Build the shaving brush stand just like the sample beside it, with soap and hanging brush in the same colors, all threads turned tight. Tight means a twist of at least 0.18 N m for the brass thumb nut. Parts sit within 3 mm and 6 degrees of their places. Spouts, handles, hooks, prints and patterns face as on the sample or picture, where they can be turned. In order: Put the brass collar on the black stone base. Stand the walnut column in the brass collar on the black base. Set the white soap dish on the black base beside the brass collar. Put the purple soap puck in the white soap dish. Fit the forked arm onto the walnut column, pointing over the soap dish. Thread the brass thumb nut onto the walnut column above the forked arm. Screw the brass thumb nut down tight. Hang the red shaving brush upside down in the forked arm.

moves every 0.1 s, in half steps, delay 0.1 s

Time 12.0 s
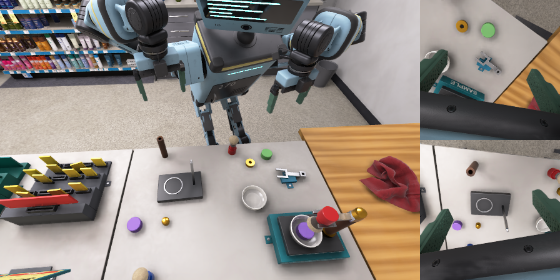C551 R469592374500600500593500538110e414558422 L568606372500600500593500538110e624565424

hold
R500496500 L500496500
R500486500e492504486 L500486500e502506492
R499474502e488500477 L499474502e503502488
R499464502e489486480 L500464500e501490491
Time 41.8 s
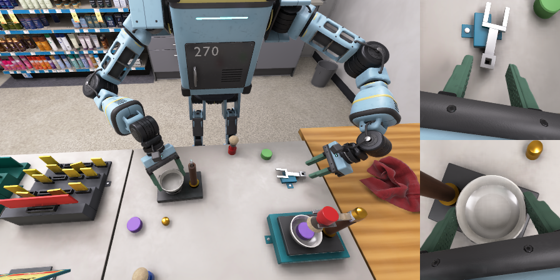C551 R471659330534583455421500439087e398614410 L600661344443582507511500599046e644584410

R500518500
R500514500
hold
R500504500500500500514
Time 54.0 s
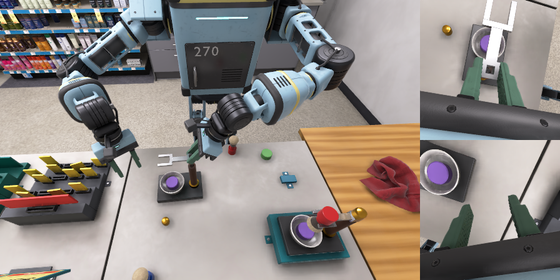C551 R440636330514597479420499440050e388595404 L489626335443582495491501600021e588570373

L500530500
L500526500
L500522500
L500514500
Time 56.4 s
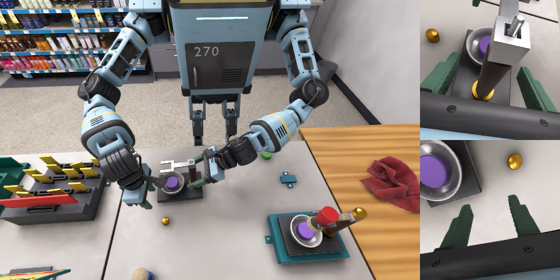C551 R456652313510599501502501400050e414597381 L485651334417556493492500600080e591603383

R534532462497440510500 L493546500497500517500
R532530461495444509500 L496520500498500508500
R530530464495450509500
R522522474497464505500
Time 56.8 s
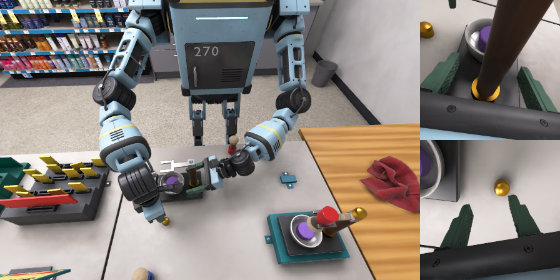C551 R463659304503600502545501410050e430595373 L483662334410543492491500600080e585616392

R513512482498478503500
R504506493
hold
R500500500498500499500
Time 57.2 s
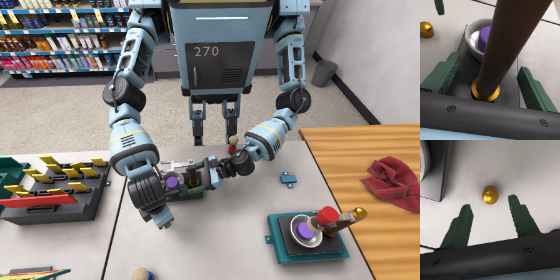C551 R466662300499600501560501420050e439594371 L483662334410543491491500600080e585616392

hold
hold
R500506500
R500514500
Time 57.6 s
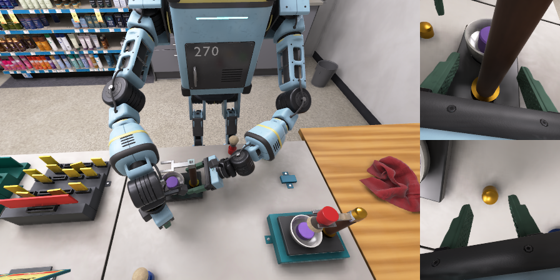C551 R467662300500600500561500420050e439594371 L483662334410543491491500600080e585616392

R502526501
R502534501501500503500
R502536501
R503530499
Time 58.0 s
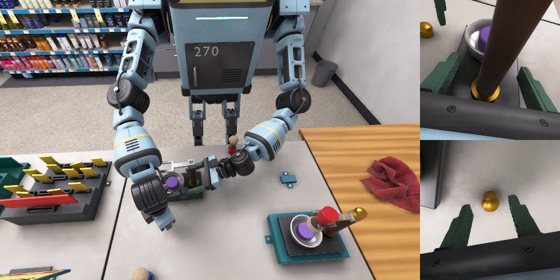C551 R467667300499600501560501420050e442595371 L483662334410543491491500600080e585616392

R501520498
R500510500498500499471
hold
R500500500500500500500
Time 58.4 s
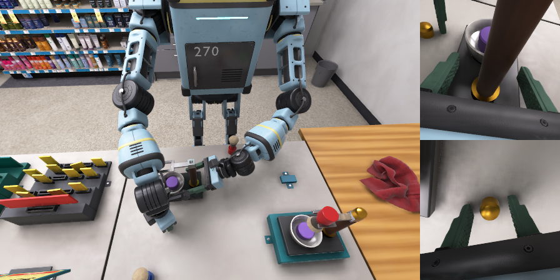C551 R467672300499600500560501420041e445596371 L483662334410543491491500600080e585616392

hold
hold
R500500500
R500498500500500500493
R500496500500500500504
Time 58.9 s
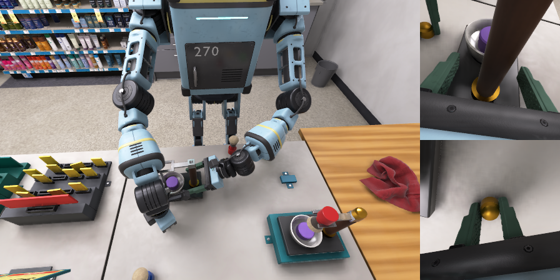C551 R467672300499600500560501420025e445596371 L483662334410543491491500600080e585616392

R500488500
R502470504500494500500
R507450511500484500500
R515430522501468498500
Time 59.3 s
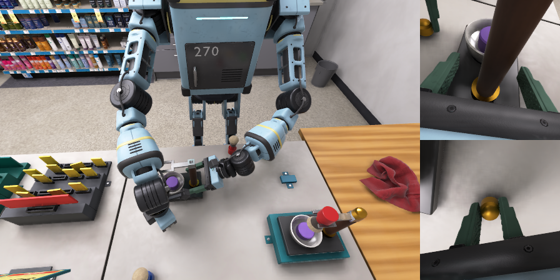C551 R467669301499600500562501421025e442596371 L483662334410543491491500600080e585616392

R523416532501456498500e446486506
R528406539502446501500e452482503
R529404542502442501500e461474500
R531404543503440499500
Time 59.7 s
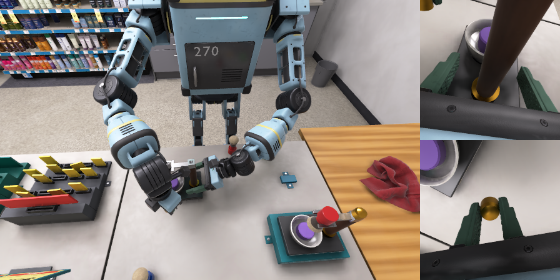C551 R472651307499600500583501443025e431593372 L483662334410543491491500600080e585616392

R531400543503438499500
R531406543503438499500 L500502500
R531410543503440499500
R531426543501440498500
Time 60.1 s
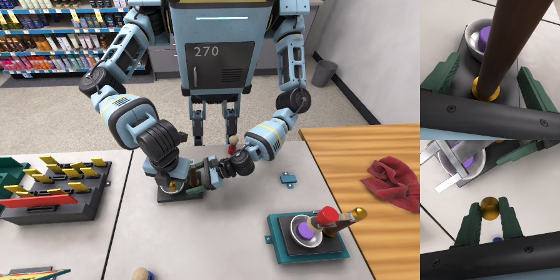C551 R477633315499600500598501480025e425585371 L483662334410543491491500600080e585616392

R531448543500438500500e494470494
R531476543502438501500e496474495
R531498543502440501500e498486499
R528514539501444498500
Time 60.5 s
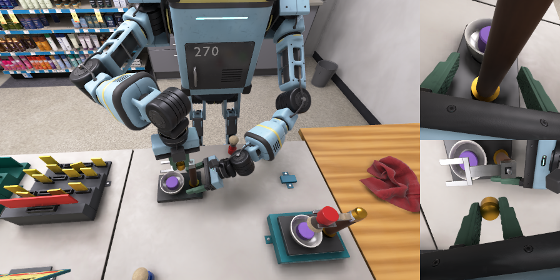C551 R484619325499600500595501531025e423579370 L483662334410543492491500600080e585616392

R525518537501450498500
R518514529501462498500
R513508517500476500500
hold
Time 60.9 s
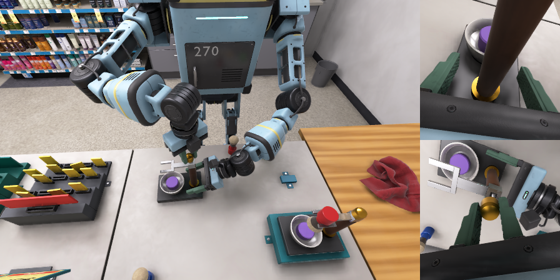C551 R489622333499600500578500563025e423580371 L483662334410543492491500600080e585616392

hold
R500500500500500500500
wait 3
R498500499
R497504501498500499500
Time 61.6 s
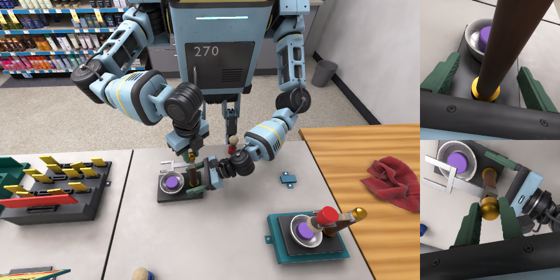C551 R490623334499600500575501566025e424580371 L483662334410543491491500600080e585616392

R497508501
R497514501
R500518500
R500518500
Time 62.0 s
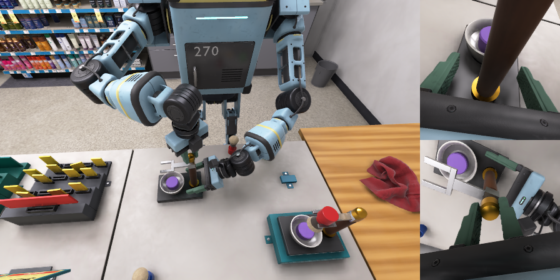C551 R490624334499600499575501566025e423581371 L483662334410543491491500600080e585616392

R500514500
R500508500
R500504500500504500500
R500506500500522500500
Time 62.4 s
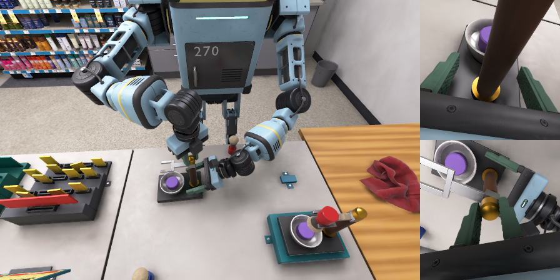C551 R490628334499600499575501566025e423582371 L483662334410543491491500600080e585616392

R500508500500546500500
R500508500500578500500
R500508500500604500500
R500508500501616498500
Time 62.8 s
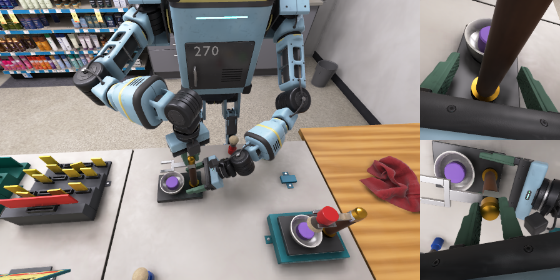C551 R490628334499600499592501538025e423583371 L483662334410543491491500600080e585616392

R500508500501620498500
R500508500501620498500
R500508500501620498500e506526506
R500508500501620498500e506528506
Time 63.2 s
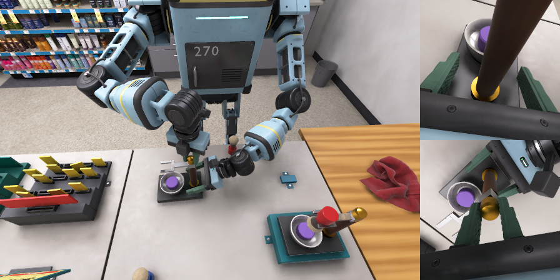C551 R490628334499600499589500455025e424586372 L483662334410543491491500600080e585616392

R500508500501620498500e506526506
R500508500501620498500e506524506
R498508499501620498500e507524508
R498508499500620500500e508526509
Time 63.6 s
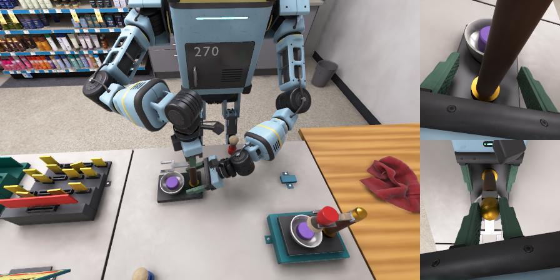C551 R490628334499600500522500402025e426591373 L483662334410543491491500600080e585616392

R498508499500620500500
R498506499501620498500
R500506500500620500500
R500506500500620500500
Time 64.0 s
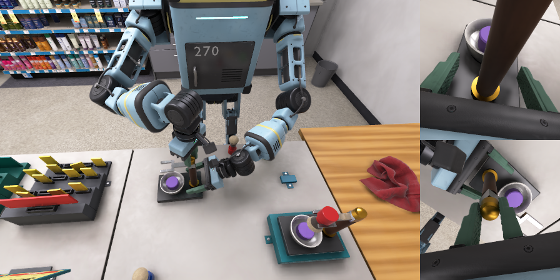C551 R490628334499600499439499421025e428595374 L483662334410543491491500600080e585616392

R500506500501620498500
R498506499501620498500e519534511
R498506499501620498500
R500506500501620498500e509520508
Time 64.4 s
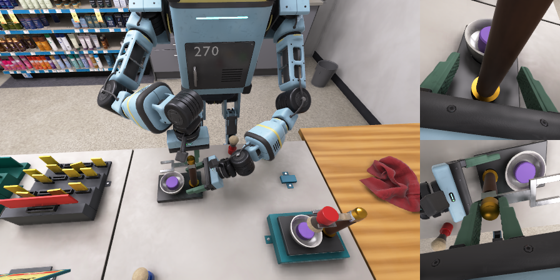C551 R490628334499600499400499497025e431601376 L483662334410543491491500600080e585616392

R500506500501620498500e501506503
R500506500501620498500e499502502
R500506500501618498500e495500501
R500506500501612498500e484482495
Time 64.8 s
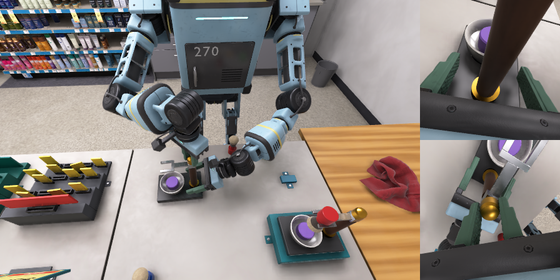C551 R490628334499600500434500575025e433603376 L483662334410543491491500600080e585616392

R500506500501600498500e474466490
R500506500501568498500e477470491
R500506500500534500500
R500506500500512500500
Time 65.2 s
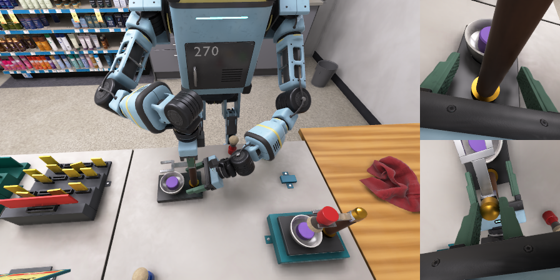C551 R490628334499600500497500600025e429597375 L483662334410543491491500600080e585616392

hold
hold
R500506500500500500510
R500506500500500500506
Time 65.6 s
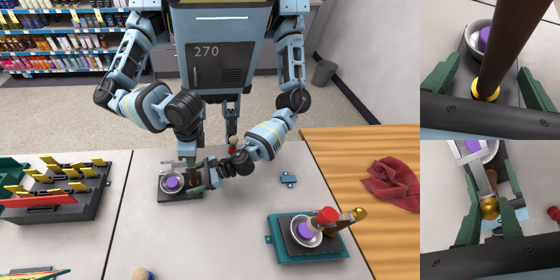C551 R490628334499600500502500600025e429597375 L483662334410543491491500600080e585616392

hold
hold
R500496500500488500500e490482494 L500502500
R500494500500468500500e481460489 L500506500
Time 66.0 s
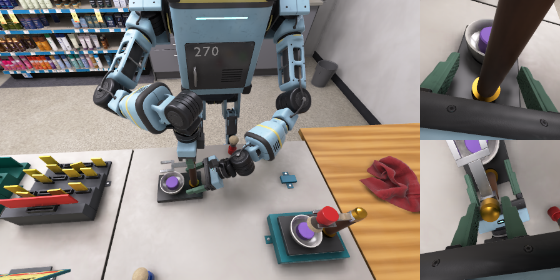C551 R490629334499600500502500600031e429597375 L483662334410543491491500600080e585616392

R500492500500438500500e472436484 L500510500
R500494500500408500500e476436486 L499516502
R497500501500390500500 L499524502
R500502500500382500500 L500524500
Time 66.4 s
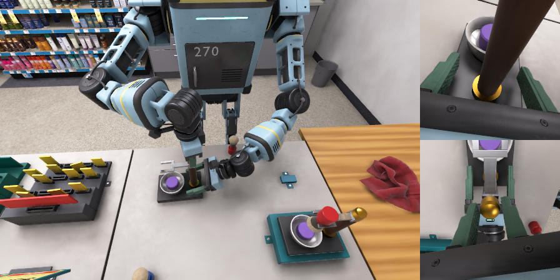C551 R490627334499600499459500591031e424586372 L483664334410543492491500600080e584617392

R500500500500382500500 L500522500
R500500500500382500500 L499520502
R500500500500382500500 L502522501
R500502500500382500500 L503524502
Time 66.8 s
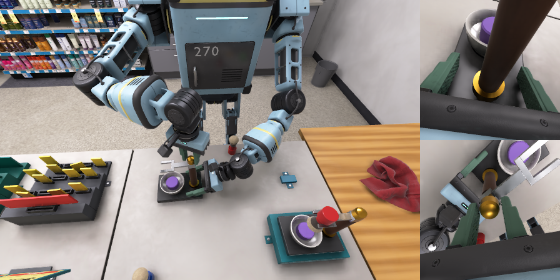C551 R490627334499600499404499527031e423582371 L483667334409542491491500600080e581618393

R499502497500382500500 L504526500
R499502497500382500500
R499498497498382499500
R499498497498380499500
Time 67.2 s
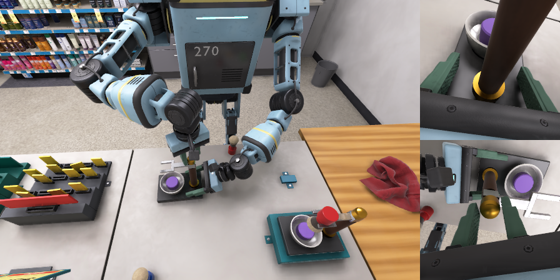C551 R490628334499600500417499444031e423580371 L482667334409540492491500600080e580619394

R499498497500380500500
R499500497500382500500
R499500497500382500500
R499500497500382500500
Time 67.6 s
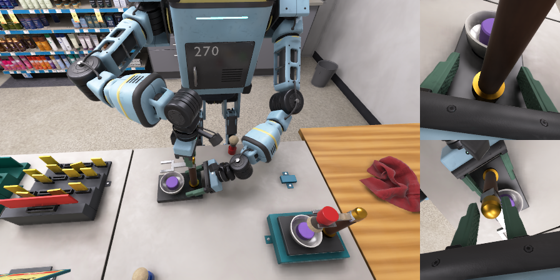C551 R490627334499600500492500400031e422578371 L482667334409540492491500600080e580619394

R499498497499382502500
R499498497498382499500
R501498498500382500500
R499502497500382500500
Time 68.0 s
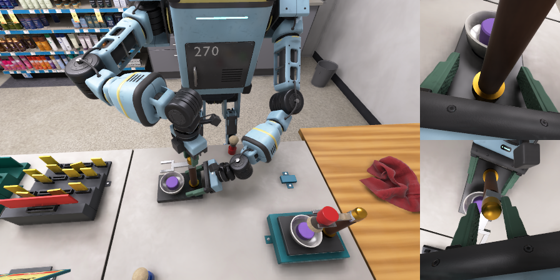C551 R490627334499600499571500430031e422576370 L482667334409540492491500600080e580619394

R499502497500382500500
R499500497500382500500
R499498497500386500500
R499500497500396500500
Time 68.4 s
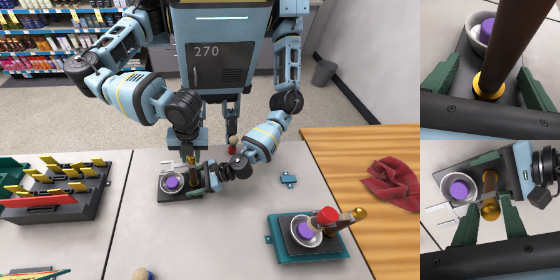C551 R490627334499600500599501510031e422574370 L482667334409540492491500600080e580619394

R499500497500422500500
R499500497500458500500
R499500497500484500490
hold
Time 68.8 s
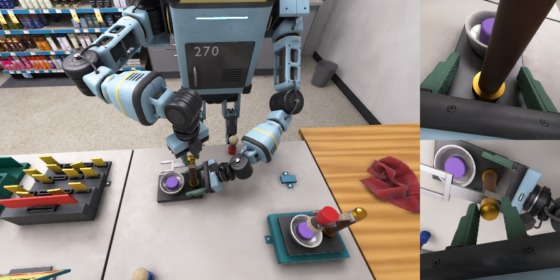C551 R490627334499600500578501562031e422573370 L482667334409540492491500600080e580619394

hold
R501500498500500500493
R501502498500512500500
R501504498500532500500
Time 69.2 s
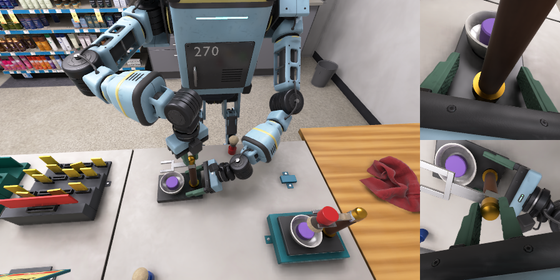C551 R490627334499600500577501563025e422573370 L482667334409540492491500600080e580619394

R501504498500562500500e500498500
R501504498500594500500
R501504498500612500500
R499504497500618500500
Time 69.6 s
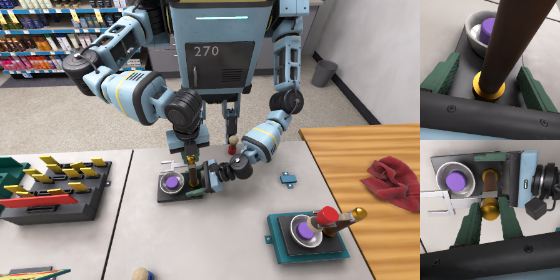C551 R490627334499600500597501525025e422573370 L482667334409540491491500600080e580619394

R499504497501618498500
R499504497501618498500
R498504499500620500500
R498504499500620500500
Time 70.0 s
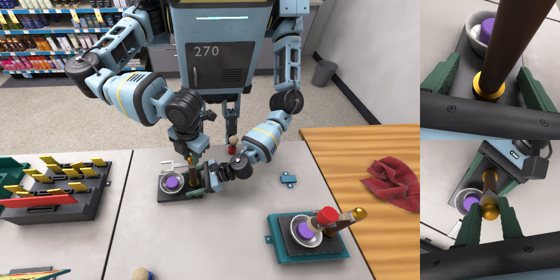C551 R490627334499600499575500433025e422575370 L482667334409540491491500600080e580619394

R497504498501618498500
R497504498501618498500
R496504500500620500500 L505526503
R496504500502620501500
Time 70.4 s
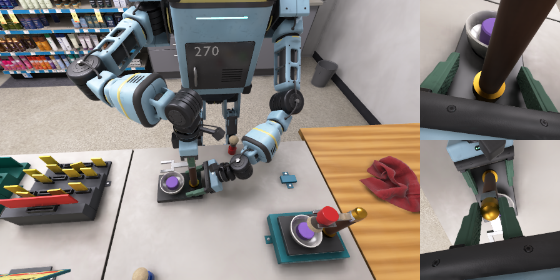C551 R490627334500600499496499400025e422577370 L482667334409540491491500600080e580619394

R497504501502618501500
R496504502502618501500
R496504502503620499500
R496504502501620498500
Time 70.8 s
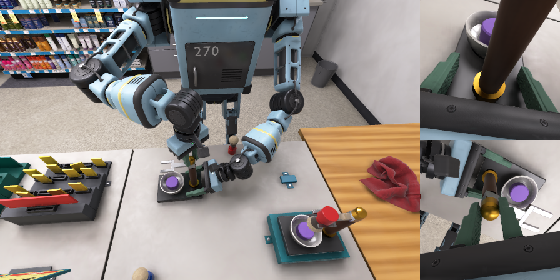C551 R490627333499600499420499439025e423580371 L482667334409540492491500600080e580619394

R498504503501618498500e499508502
R498504503503618499500
R498504503504618498500
R500502504504618498500
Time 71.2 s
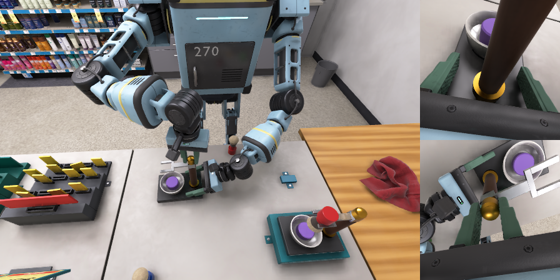C551 R490627333499600499403499523025e423581371 L482667334409540492491500600080e580619394

R501502503501618498500
R501502503501618498500
R501502503501616498500
R502502501501612498500
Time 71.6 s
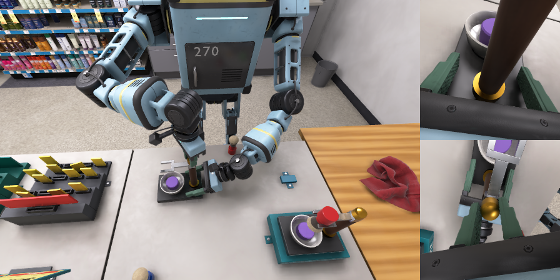C551 R490628333499600499455500589025e424585372 L482667334409540492491500600080e580619394

R502502501501590498500
R502502501501556498500
R502502501501526498500
hold
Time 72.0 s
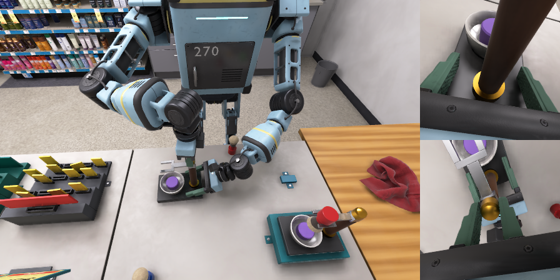C551 R489628334499600499509501600025e425587372 L482667334409540492491500600080e580619394

hold
R503502499501500498510
R503502499501500498506
R501502498500496500500
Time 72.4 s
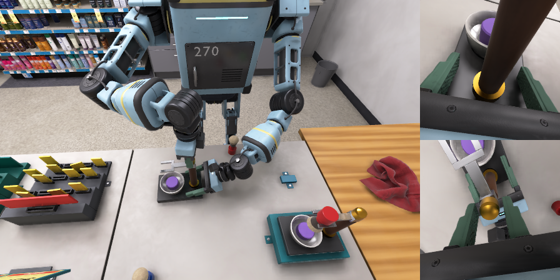C551 R490628334499600500511500599035e425588372 L482667334409540492491500600080e580619394

R498502499500478500500
R498500499500452500500
R499500497500420500500
R499500497500396500500
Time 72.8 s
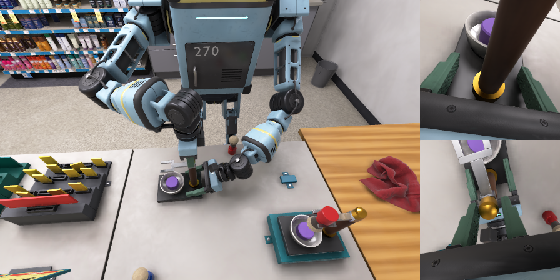C551 R490628334499600499494500600031e424587372 L482667334409540492491500600080e580619394

R499502497500386500500
R499502497500382500500
R499500497500382500500
R499502497500382500500
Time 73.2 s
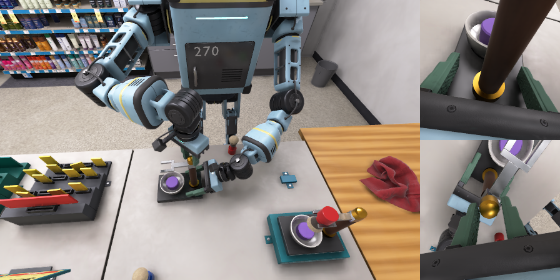C551 R490627334499600499416500555031e423584371 L482667334409540492491500600080e580619394

R499502497500382500500
R499502497500382500500
R498502499500382500500
R498502499500382500500
